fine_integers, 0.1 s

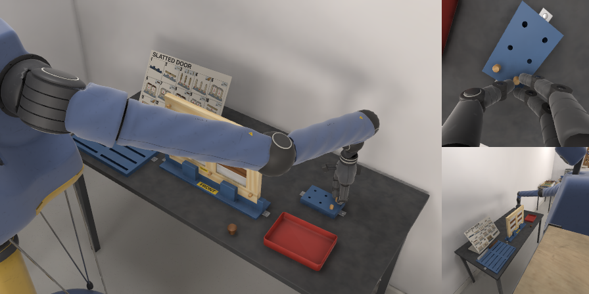R 835 -701 28, -1 -1 -100, 86 51 -1, 2, tips 0 -13 176, 15 16 177, -15 7 177. Base. Camera -453 -1115 1331, 62 46 -64, 60 -80 0
83452,-70141,2754,-15578,-27244,195,173,0,-1284,17592,1517,1560,17736,-1517,719,17689,0,0,0

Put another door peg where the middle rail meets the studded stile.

83492,-70114,2990,-15581,-27275,159,29,0,-826,17450,1517,1298,17682,-1517,670,17681,10,-11,-1
